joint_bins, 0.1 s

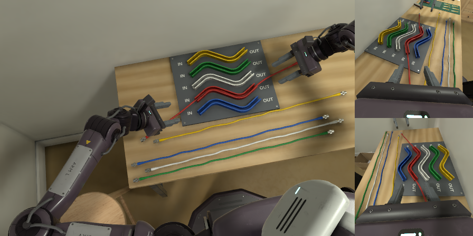R joints 91 51 -108 77 -49 48 -147, 551 -185 103, -6 74 -67, 100 8 0, 54. L joints 83 78 -101 112 -34 22 -123, 476 193 103, 24 -71 -66, -95 -32 0, 54. Torso joints 676. Base. Camera 110 169 1112, 32 1 -95, -16 -98 -6

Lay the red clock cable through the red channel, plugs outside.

127 150 136 152 131 117 142 133 132 133 131 130 119 136 125 132 128 128 128 128
